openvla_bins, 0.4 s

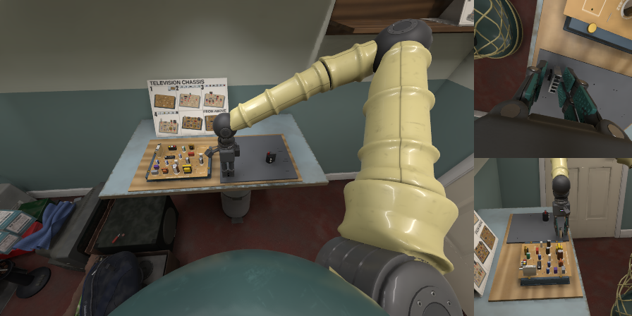R -39 52 747, 0 70 72, -7 -71 70, 31. Camera 627, 0 -70 -72

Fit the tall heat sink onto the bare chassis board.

128 134 135 128 128 128 71
